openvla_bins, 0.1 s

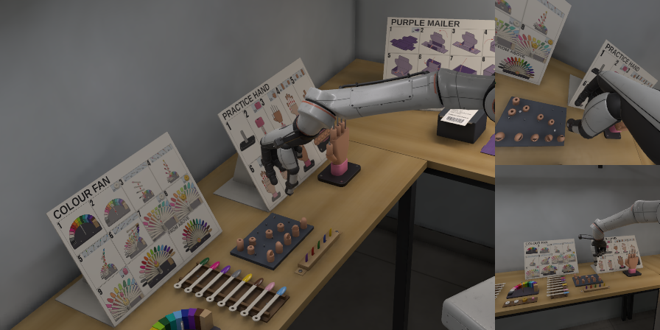R 87 46 1986, 7 85 52, -59 -38 71, 22, tips 21 36 177, 22 98 178, 9 61 105, -14 57 94, -31 55 84. Base. Camera 1200, -6 -86 -51

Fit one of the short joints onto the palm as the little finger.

120 144 123 129 132 129 42 128 128 128 128 128 128 128 128 128 128 128 128 128 128 128 128 128 128
